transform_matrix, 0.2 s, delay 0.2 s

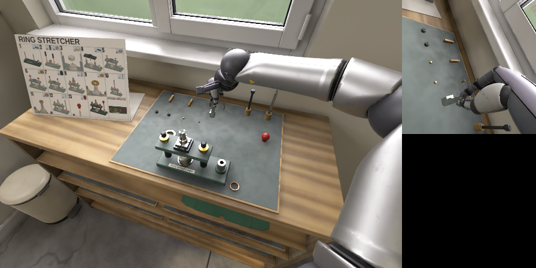R 589 -159 946, -1 0 -100, 100 5 -1, 0, tips 13 33 105, 14 45 106, 6 37 56, -8 35 49. Base. Head -12 49. Camera 128 -18 1337, 65 -14 -75, -21 -98 0
matrix: -0.048 0.999 -0.012 0.589 0.999 0.048 0.001 -0.159 0.001 -0.012 -1.000 0.946; gripper: 0.000; thumb: 0.013 0.033 0.105; index: 0.014 0.045 0.106; middle: 0.006 0.037 0.056; ring: -0.008 0.035 0.049
base: 0.000 0.000 0.000
head: -0.211 0.847

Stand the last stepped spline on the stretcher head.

matrix: -0.105 0.994 -0.031 0.521 0.994 0.105 0.006 -0.078 0.009 -0.030 -1.000 1.007; thumb: 0.013 0.041 0.103; index: 0.015 0.038 0.104; middle: 0.006 0.038 0.056
